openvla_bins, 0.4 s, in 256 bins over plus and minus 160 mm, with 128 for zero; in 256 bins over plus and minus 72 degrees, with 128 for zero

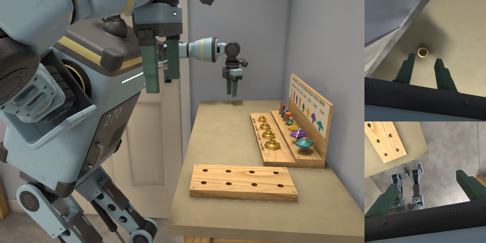R -32 -76 505, 4 94 33, -25 33 -91, 110. L 241 -139 1388, 3 94 33, 38 30 -88, 37. Base. Camera 396, -4 -94 -33

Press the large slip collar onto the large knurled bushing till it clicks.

128 128 128 128 128 128 255 129 130 132 128 128 128 86 128 128 128
